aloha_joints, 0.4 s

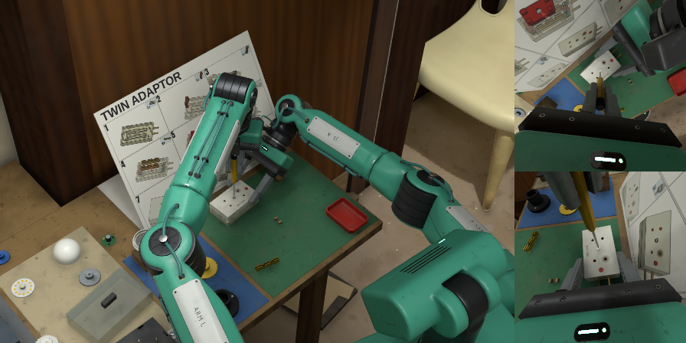R joints 76 6 -68 27 -63 89 -94, 761 -19 35, -28 73 -62, 93 36 0, 57. L joints 90 3 -76 48 80 -100 12, 751 7 141, 0 0 -100, -53 -85 0, 13. Torso joints 530. Camera -382 518 1493, 60 -30 -74, -43 -90 2
[1.566, 0.045, -1.324, 0.836, 1.393, -1.745, 0.217, 0.12, 1.331, 0.103, -1.193, 0.464, -1.093, 1.561, -1.645, 0.52, 0.530]

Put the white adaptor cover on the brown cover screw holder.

[1.600, 0.126, -1.284, 0.970, 1.406, -1.804, 0.267, 0.00, 1.337, 0.112, -1.191, 0.485, -1.091, 1.562, -1.627, 0.43, 0.530]
